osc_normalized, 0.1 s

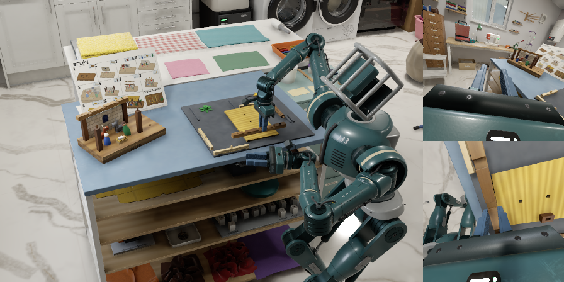R 282 -354 79, 0 0 -100, 17 -99 0, 19. L 455 13 187, 97 -26 1, -26 -97 -1, 30. Base. Camera 903 1400 1225, -18 -81 -55, -98 21 0

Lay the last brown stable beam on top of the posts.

[0.071, -0.085, 0.075, 0.001, 0.000, 0.044, 0.99, 0.000, 0.000, 0.000, 0.000, 0.000, 0.000, 0.45, 0.000, 0.000, 0.000]
